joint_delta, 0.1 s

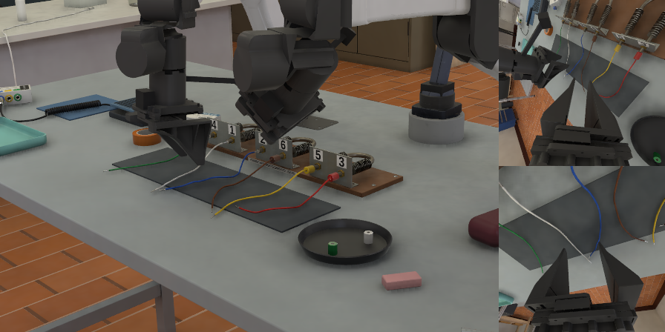R joints 14 32 80 64 92 28, 435 -193 867, 8 -1 -100, 26 97 1, 56. L joints 22 55 34 86 41 28, 427 -3 967, -24 -71 -66, -16 70 -70, 24. Camera 1302 758 1293, -68 -65 -33, -68 73 -4

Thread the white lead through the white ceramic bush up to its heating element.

R496511489501494466500 L488470553496570488500
